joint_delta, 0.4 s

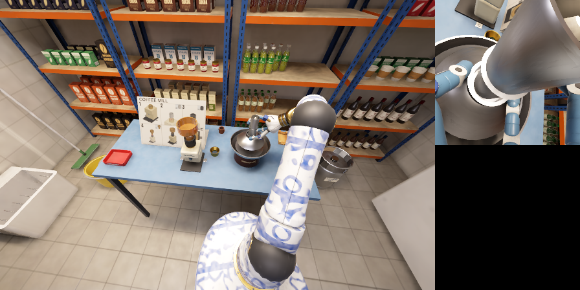R joints 29 42 -8 84 57 77 -38, 588 -132 201, 35 69 -64, 91 -41 5, 59, tips 0 -56 146, 39 23 146, -4 11 146. Torso joints 530. Base. Camera 18 140 753, 67 -10 -74, -14 -99 0

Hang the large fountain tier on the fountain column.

R500497499501499501501501t500499501i500500500m500500500
